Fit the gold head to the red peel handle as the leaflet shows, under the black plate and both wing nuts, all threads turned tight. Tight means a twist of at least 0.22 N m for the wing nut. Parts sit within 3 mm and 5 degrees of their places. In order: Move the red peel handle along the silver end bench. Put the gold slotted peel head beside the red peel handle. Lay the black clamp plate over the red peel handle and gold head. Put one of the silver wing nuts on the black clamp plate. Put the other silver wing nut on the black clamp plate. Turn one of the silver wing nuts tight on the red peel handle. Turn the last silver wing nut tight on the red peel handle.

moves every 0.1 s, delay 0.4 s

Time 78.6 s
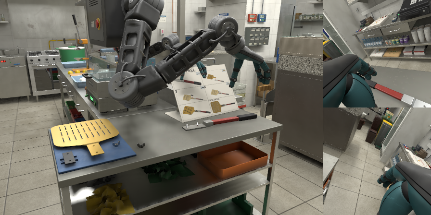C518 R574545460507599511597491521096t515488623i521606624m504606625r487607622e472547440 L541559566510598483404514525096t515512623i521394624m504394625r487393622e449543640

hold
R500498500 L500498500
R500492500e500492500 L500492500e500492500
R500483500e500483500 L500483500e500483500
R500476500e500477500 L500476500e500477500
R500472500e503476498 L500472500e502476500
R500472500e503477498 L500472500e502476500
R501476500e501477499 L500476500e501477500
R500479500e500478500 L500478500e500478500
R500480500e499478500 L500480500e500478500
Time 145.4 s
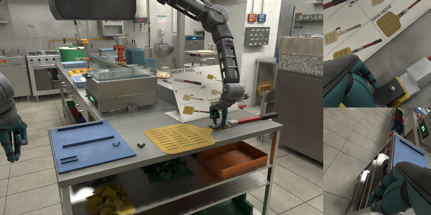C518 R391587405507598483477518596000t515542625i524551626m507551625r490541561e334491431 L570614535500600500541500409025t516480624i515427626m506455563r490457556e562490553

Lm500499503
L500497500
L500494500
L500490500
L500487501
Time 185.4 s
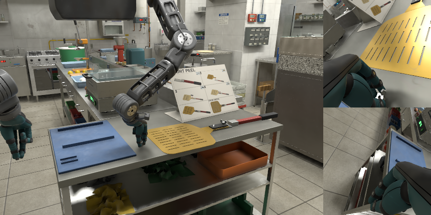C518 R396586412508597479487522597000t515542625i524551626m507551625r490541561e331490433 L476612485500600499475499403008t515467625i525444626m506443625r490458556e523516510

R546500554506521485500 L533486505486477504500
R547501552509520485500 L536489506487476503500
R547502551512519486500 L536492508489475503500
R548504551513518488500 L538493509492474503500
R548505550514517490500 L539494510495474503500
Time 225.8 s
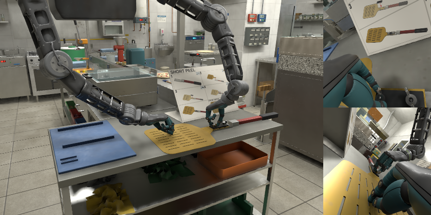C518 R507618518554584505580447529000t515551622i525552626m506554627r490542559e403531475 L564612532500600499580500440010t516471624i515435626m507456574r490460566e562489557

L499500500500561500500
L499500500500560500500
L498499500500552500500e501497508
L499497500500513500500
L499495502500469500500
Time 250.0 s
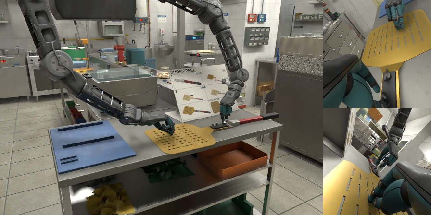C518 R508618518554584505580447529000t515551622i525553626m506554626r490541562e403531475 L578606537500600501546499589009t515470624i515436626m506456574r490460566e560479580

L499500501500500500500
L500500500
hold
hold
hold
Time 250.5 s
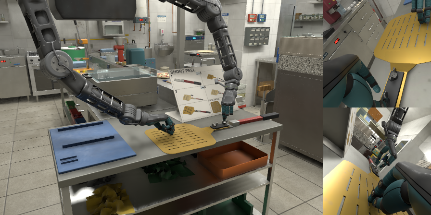C518 R508618518554584505580447529000t515551622i525553626m506554626r490541562e403531475 L579606538500600500534500594009t515470624i515436626m506456574r490460566e559477582

hold
hold
L499501499
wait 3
L500505501
L500511502499501500500
L499514502500508500500
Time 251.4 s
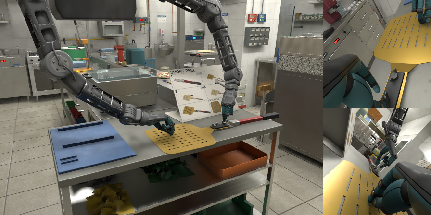C518 R508618518554584505580447529000t515551622i525553626m506554626r490541562e403531475 L578607537500600500534500594009t515470624i515436626m506456574r490460566e560478581

L500512501500518500500
L500507499500536500500
L499503500500552500500
L500501500500561500500
L500501501501564501500i500500499
L500500501501564501500e504509460
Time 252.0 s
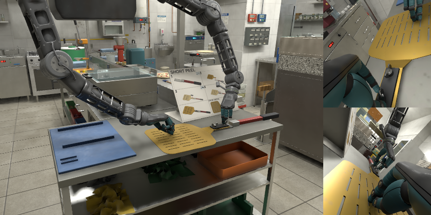C518 R508618518554584505580447529000t515551622i525553626m506553626r490541562e403531475 L579612538500600500549500587009t515470624i515436626m506456574r490460566e559485576

L500500500501564500500i500501499
L500500500501564500500t498500500
L499500501501565500500
L499500501501565501500
L499500501501564501500
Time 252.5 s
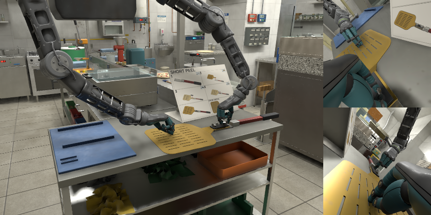C518 R508618518554584505580447529000t515551622i525553626m506554626r490541562e403532475 L578612538500600499600500500010t516471625i515435625m506456575r490460566e561491558

L499500500501564500500t498499499i500502500e506487490
L499500500500564500500
L499500500500564501500
L499500500500556501500
L498498500500515500500t498498500
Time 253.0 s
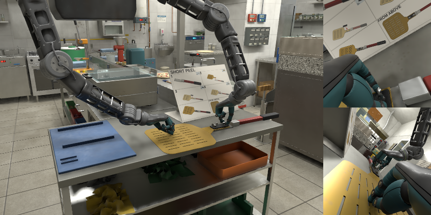C518 R508618518554584505580447529000t515551622i525553626m506554626r490541562e403531475 L578612538500600500544500410010t515471625i515436625m506456575r490460566e563486551

L498495501500470499500
L499492501500442499500
L499490501500437500500t501500500i500499500
L498490500499436500500e500502508
L498492500499436500500
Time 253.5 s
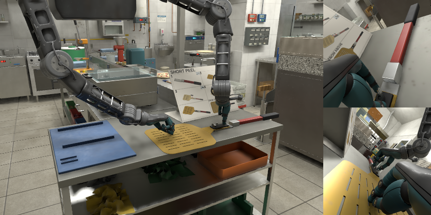C518 R508618518554584505580447529000t515551622i525553626m506553626r490541562e403531475 L578611538500600500477500403009t514470624i515437625m506456575r490460566e565483551

L500494500499436500500
L500496500500436501500
L500498500500436500500
L499500500499436500500
L500500502499436499500
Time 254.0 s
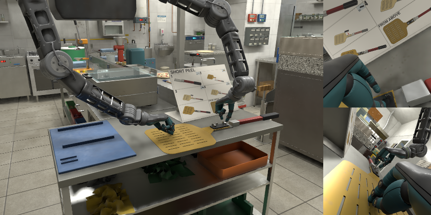C518 R508618518554584505580447529000t515551622i525553626m506554626r490541562e403532475 L578607538501600500575499434009t515470624i515436625m506456575r490460566e564484556

L500500501499436500500
L500500500500436500500
L500500500500437500500
L500500501499443499500
L500500501499449499500
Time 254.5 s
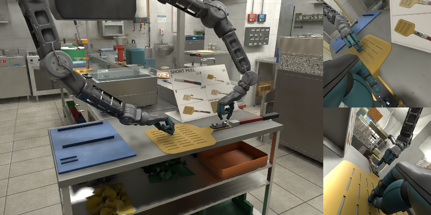C518 R508618518554584505580447529000t515551622i525553626m506553626r490541562e403531475 L578606538500600500596500527009t515470624i515436625m506456575r490460566e562484567

L500500502500462499500
L499500502500480500500
hold
hold
hold
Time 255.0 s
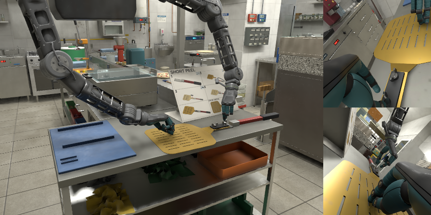C518 R508618518554584505580447529000t515551622i525553626m506554626r490541562e403531475 L579606537500600500520500598009t515470624i515436625m506456575r490460566e559476584

hold
L500507501501497500500
L499513501501495500500
L499515501500502500500
L499513500500515500500e501514486
L500508500500532500500e504514478
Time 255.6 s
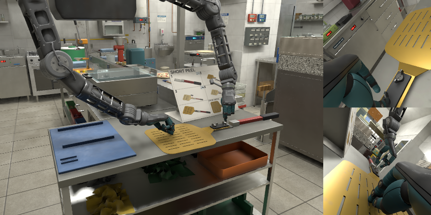C518 R508618518554584505580447529000t515551622i525553626m506553626r490541562e403531475 L579606538500600500510500599009t515470624i515436625m506456575r490460566e559476584

L499503499500546500500e506514472
L499500501500555500500
L499500501501559501500
L499500501501560501500t499500500
L500500501501561501500
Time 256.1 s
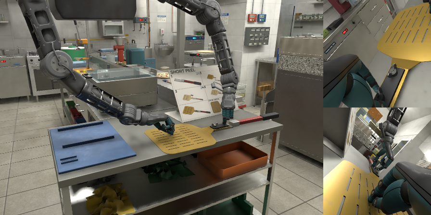C518 R508618518554584505580447529000t515551622i525553626m506554626r490541562e403531475 L578612538500600500535500594009t515470624i515436625m506456575r490460566e559483576

L499500501501561500500i500501500
L499500501501561500500
L499500501501561501500t498499500
L500501501501561501500t498499500e505494475
L499501500501561501500
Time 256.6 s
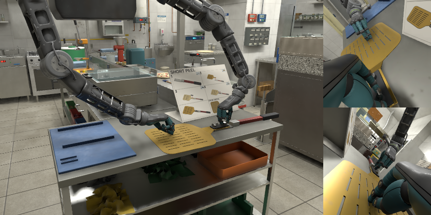C518 R508618518554584505580447529000t515551622i525553626m506554626r490541562e403531475 L578612538500600499598500519010t516471624i515435625m506456575r490460566e561490560

L499500501500561500500
L499500501500560500500
L499500501500560501500i500502500
L498501500501560501500e504488491
L498501500501557500500
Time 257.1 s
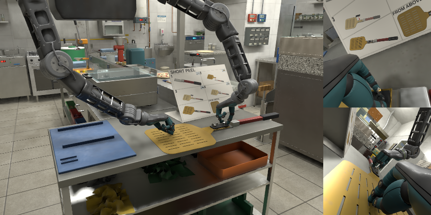C518 R508618518554584505580447529000t515551622i525553626m506553626r490541562e403532475 L578612538500600500565500424010t515471625i515436626m506456575r490460566e563486549

L497498500500522500500
L497496501500476500500t498498499
L499493501500445500500i500500499
L498491501500437500500i500499500
L499490500499436500500t501501500
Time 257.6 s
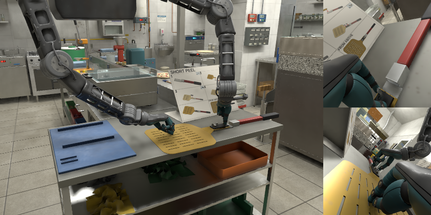C518 R508618518554584505580447529000t515551622i525553626m506554626r490541562e403531475 L578612538500600500471500404010t515471625i515436626m506456575r490460566e565481546

L499491500499436500500
L499494500500436500500
L499496500500436500500
L499498500499436500500e498500523
L500499501499436500500
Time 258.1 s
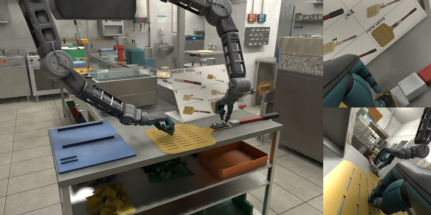C518 R508618518554584505580447529000t515551622i525553626m506554626r490541562e403531475 L578608538501600500559499420008t514470624i515436626m506456575r490460566e565483553

L500500500500436500500
L500500500500435500500
L500500500499435499500
L500500501499436499500
L500500501499443500500
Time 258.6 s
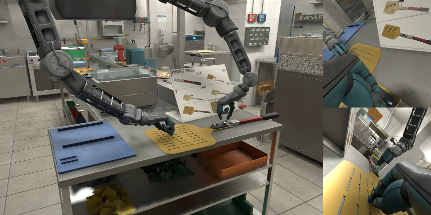C518 R508618518554584505580447529000t515551622i525553626m506554626r490541562e403531475 L578606538500600500599500517009t515470624i515436626m506456575r490460566e563483565

L500500501499450500500
L500500501500459499500
L500501502500475499500
L499501501500490500500
L500500500
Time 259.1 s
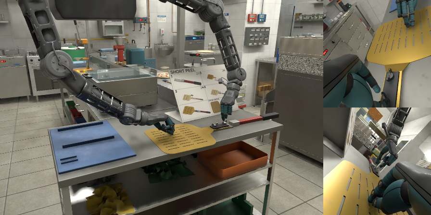C518 R508618518554584505580447529000t515551622i525553626m506554626r490541562e403531475 L578606537500600500535500594009t515470624i515436626m506456575r490460566e560476581

hold
hold
L499501501
L500506501500499500500
L500512501
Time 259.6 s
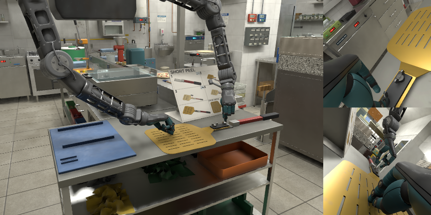C518 R508618518554584505580447529000t515551622i525553626m506554626r490541562e403531475 L579606538500600500505500600009t515470624i515436626m506456575r490460566e559475584

L500515500500506500500
L499514500500517500500
L499508499500533500500
L499503500500547500500e506513471
L500500501500556500500
L499500501501559500500
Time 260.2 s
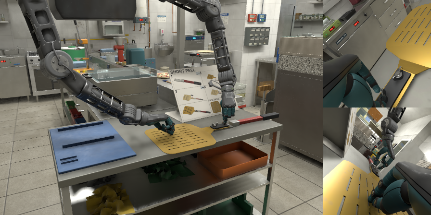C518 R508618518554584505580447529000t515551622i525553626m506554626r490541562e403531475 L579611538500600500510500600009t515470624i515436626m506456575r490460566e559480580

L499500501501560501500
L499500501501560501500
L499500501501560501500
L499500501501560500500i500501499
L499500501501560500500e505496470
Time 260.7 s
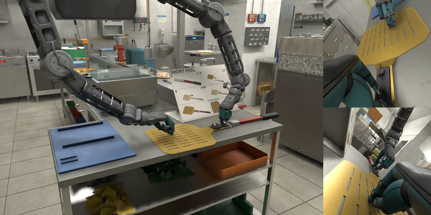C518 R508618518554584505580447529000t515551622i525553626m506554626r490541562e403531475 L578612538501600499582500558010t516471624i515436626m506456575r490460566e561487565

L499500501501560500500t499499500
L500500501501560501500
L499500501501560501500t499498500e503493493
L499501501500559501500
L499501501500559500500e503494506
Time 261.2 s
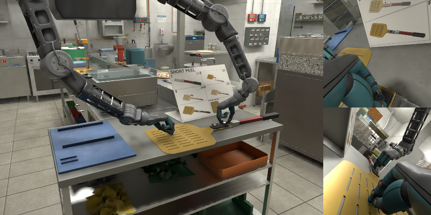C518 R508618518554584505580447529000t515551622i525553626m506554626r490541562e403531475 L578612538500600499591499458010t515471624i515436625m506456575r490460566e563487550

L499501500500559500500t499497500e502496511
L498500500500554500500e501498516
L498498500500519500500t498497500e499502514
L498496501500476500500
L500493501500447499500t498498499
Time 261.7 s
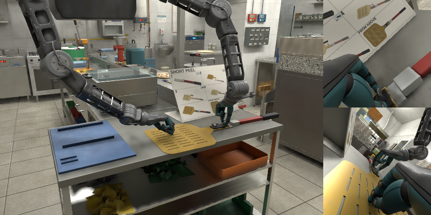C518 R508618518554584505580447529000t515551622i525553626m506554626r490541562e403531475 L578612538500600500510500401010t515471625i515436625m506456575r490460566e564484550

L500491501500438499500i500499501
L499491500500437500500t501501500
L499491501500436500500t501502500
L499493500499436500500
L499495500499436500500
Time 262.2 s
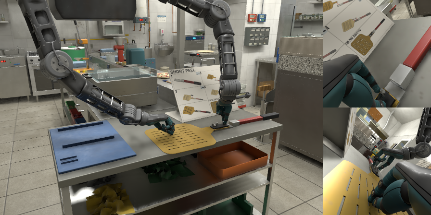C518 R508618518554584505580447529000t515551622i525553626m506554626r490541562e403531475 L578610538500600500512500401008t514469625i515437625m506456575r490460566e564485554

L500498500499437500500
L500500500500437500500
L500500501500436500500
L499500501499436500500
L500500501499436499500
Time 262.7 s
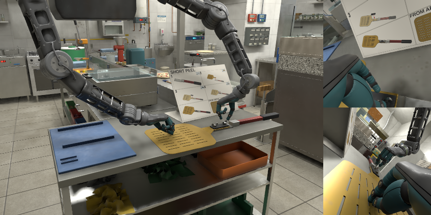C518 R508618518554584505580447529000t515551622i525553626m506554626r490541562e403531475 L578606538500600500597500477009t515470624i515436626m506456575r490460566e562486563

L500500500499436499500
L501500500500442500500
L500500501500452500500
L500500500499459499500
L499501502500473499500
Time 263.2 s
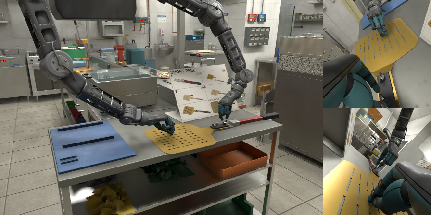C518 R508618518554584505580447529000t515551622i525553626m506554626r490541562e403531475 L578606538500600500565500576009t515470624i515436626m506456575r490460566e560480579

L499501502500488500500
L500500500
L499500501500500500500
hold
hold
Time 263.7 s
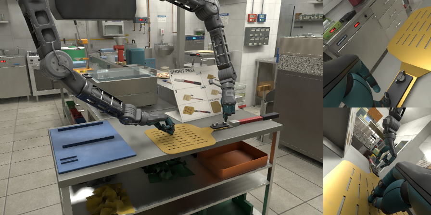C518 R508618518554584505580447529000t515551622i525553626m506554626r490541562e403531475 L579606538500600500501500600009t515470624i515436626m506456575r490460566e558476586

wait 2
L499507500500499500500
L499513500
L499516500500506500500e500515490
L500513500500516500500
L500508499500532500500
